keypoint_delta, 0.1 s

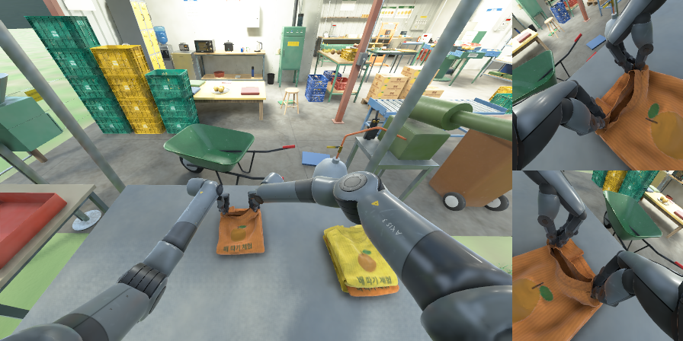R -12 700 498, -7 95 -29, -47 23 86, 0, tips 16 40 123, 24 52 125, 6 51 126, -13 47 121. L -150 700 486, 11 95 -28, -36 -23 -91, 0, tips 16 -39 124, 24 -50 125, 6 -50 126, -13 -48 121. Base. Head 0 42. Camera 760, 0 67 74, 100 0 0

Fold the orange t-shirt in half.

R500503502t507540476i498475487m500484491r500501500 L500503502t508458476i498526486m500515492r500500500
